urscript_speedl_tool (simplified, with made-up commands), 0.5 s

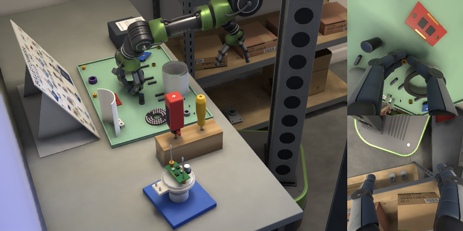R 215 1246 1901, -8 99 -15, -95 -12 -29, 126, tips 0 -75 146, 12 74 147, -12 74 147. L -189 1014 1395, 4 100 -4, -83 5 55, 4, tips 0 12 146, 12 -8 146, -12 -12 147. Base. Camera 1902, -3 63 77, 100 4 0

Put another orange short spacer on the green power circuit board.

right: speedl(in_tool([0.000, 0.000, 0.000, 0.00, 0.00, 0.00]), a=5)
right: rq_move(0)
right: set_thumb([0.000, 0.000, 0.000])
right: set_index([0.000, 0.000, 0.000])
right: set_middle([0.000, 0.000, 0.000])
left: speedl(in_tool([0.090, -0.076, -0.132, 0.00, -0.01, -0.09]), a=5)
left: rq_move(255)
left: set_thumb([0.000, 0.000, 0.000])
left: set_index([0.000, 0.000, 0.000])
left: set_middle([0.000, 0.000, 0.000])
set_base([0.000, 0.000, 0.000])
